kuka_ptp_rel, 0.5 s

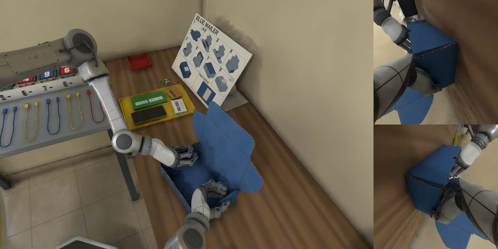R joints 27 50 -60 111 -13 -27 -11, 645 -155 69, 91 -9 -41, 6 99 -9, 14, tips 16 36 133, 24 66 134, 7 65 134, -11 68 131. L joints 72 43 -118 104 -36 -54 53, 646 64 58, 92 14 -37, -12 99 8, 21, tips 17 -39 135, 24 -74 137, 7 -79 136, -11 -50 124. Torso joints 713. Base. Camera 372 -407 795, 34 59 -74, 86 -50 -1

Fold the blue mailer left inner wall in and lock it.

R: PTP_REL {A1 -0.06, A2 0.01, A3 0.02, A4 0.13, A5 -0.08, A6 -0.09, A7 0.00}
R: GRIP(0.4)
R: SET_thumb({thumb_x 0.2, thumb_y 0.5, thumb_z -1.0})
R: SET_index({index_x 0.5, index_y 1.5, index_z 0.2})
L: PTP_REL {A1 0.54, A2 1.14, A3 0.10, A4 1.44, A5 0.24, A6 0.01, A7 -0.50}
L: GRIP(3.2)
L: SET_thumb({thumb_x 0.9, thumb_y -5.3, thumb_z -0.9})
L: SET_index({index_x 0.8, index_y 1.4, index_z -0.6})
L: SET_ring({ring_x 0.3, ring_y -4.9, ring_z 2.2})
